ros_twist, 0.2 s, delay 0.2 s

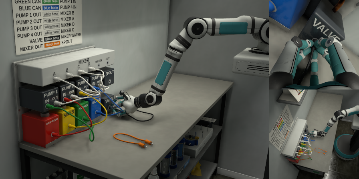R 752 290 41, 92 2 -38, -9 -96 -28, 14, tips 0 -16 145, 13 -5 143, 9 10 144, -9 13 145, -16 -4 144. Base. Camera -112 1666 641, 45 -84 -29, -88 -48 3

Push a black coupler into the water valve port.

twist: {linear: {x: 0.000, y: 0.000, z: 0.000}, angular: {x: 0.00, y: 0.00, z: 0.00}}
gripper: {position: 0.032}
thumb: {thumb_x: 0.000, thumb_y: -0.053, thumb_z: 0.004}
index: {index_x: 0.055, index_y: -0.016, index_z: 0.012}
middle: {middle_x: 0.031, middle_y: 0.046, middle_z: 0.007}
ring: {ring_x: -0.026, ring_y: 0.036, ring_z: 0.008}
little: {little_x: -0.044, little_y: -0.015, little_z: 0.011}
cmd_vel: {linear: {x: -0.002, y: 0.000}, angular: {z: 0.00}}
